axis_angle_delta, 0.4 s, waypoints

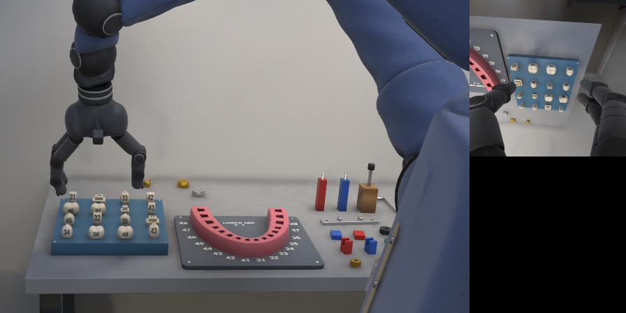R 711 -401 949, 8 -25 -96, 90 44 -4, 120, tips 0 -72 177, 15 71 178, -15 71 178. Base. Camera 94 777 1420, 27 -92 -30, -95 -31 7

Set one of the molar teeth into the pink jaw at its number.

position: -1.7 -1.2 0.1; rotation: 0.15 0.07 0.99 14.8; gripper: 9.2; thumb: 0.0 1.5 0.0; index: 0.0 -1.3 0.0; middle: 0.0 -1.3 0.0
base: 0.0 0.0 0.0
